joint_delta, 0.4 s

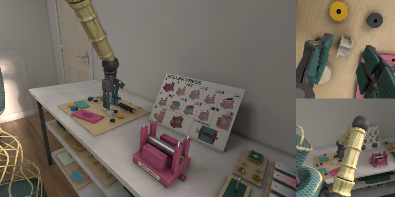R joints 130 6 31 106 -45 -39 109, 696 -10 85, -1 0 -100, -81 -58 1, 48. Torso joints 617. Base. Camera 634 -856 442, 30 89 -35, 95 -29 7

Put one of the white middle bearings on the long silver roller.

R476483488497484530526485 B500500500
